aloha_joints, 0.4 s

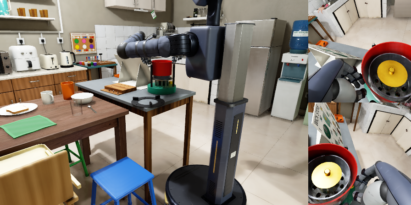R joints 94 47 -87 125 -118 87 -68, 497 -127 1040, 3 32 -95, 88 -45 -12, 7, tips 15 36 124, 24 58 125, 6 58 125, -10 41 66, -21 39 60. L joints 81 29 -70 85 83 -71 28, 593 39 1041, -25 -19 -95, -84 52 12, 7, tips 15 -36 124, 21 -58 125, 4 -58 125, -12 -59 122, -27 -60 109. Torso joints 696. Base. Camera -717 941 1248, 77 -55 -32, -58 -81 0
[1.415, 0.511, -1.214, 1.482, 1.444, -1.245, 0.484, 0.07, 0.015, -0.036, 0.124, 0.021, -0.058, 0.125, 0.004, -0.058, 0.125, -0.012, -0.059, 0.122, -0.027, -0.060, 0.109, 1.644, 0.825, -1.524, 2.183, -2.054, 1.517, -1.186, 0.08, 0.015, 0.036, 0.124, 0.024, 0.058, 0.125, 0.006, 0.058, 0.125, -0.010, 0.041, 0.066, -0.021, 0.039, 0.060, 0.696, 0.000, 0.000, 0.000]

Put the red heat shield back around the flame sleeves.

[1.377, 0.510, -1.220, 1.494, 1.429, -1.211, 0.473, 0.09, 0.015, -0.036, 0.124, 0.022, -0.060, 0.126, 0.004, -0.058, 0.125, -0.012, -0.059, 0.122, -0.027, -0.060, 0.109, 1.606, 0.824, -1.546, 2.190, -2.113, 1.486, -1.167, 0.11, 0.015, 0.035, 0.125, 0.028, 0.064, 0.127, 0.006, 0.058, 0.125, -0.010, 0.040, 0.067, -0.021, 0.039, 0.060, 0.696, 0.000, 0.000, 0.000]
